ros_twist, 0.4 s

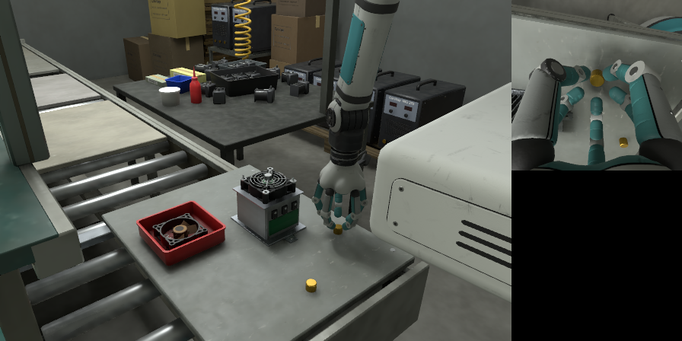R 492 -231 39, 0 0 -100, -64 77 0, 36, tips 0 -26 146, 25 -8 147, 15 21 147, -16 21 147, -25 -8 147. Base. Camera 28 452 566, 66 -60 -44, -68 -73 -1

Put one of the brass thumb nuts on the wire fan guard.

twist: {linear: {x: -0.002, y: -0.001, z: -0.043}, angular: {x: 0.00, y: 0.00, z: 0.00}}
gripper: {position: 0.037}
thumb: {thumb_x: 0.000, thumb_y: 0.000, thumb_z: 0.000}
index: {index_x: 0.000, index_y: 0.000, index_z: 0.000}
middle: {middle_x: 0.000, middle_y: 0.000, middle_z: 0.000}
ring: {ring_x: 0.000, ring_y: 0.000, ring_z: 0.000}
little: {little_x: 0.000, little_y: 0.000, little_z: 0.000}
cmd_vel: {linear: {x: 0.000, y: 0.000}, angular: {z: 0.000}}
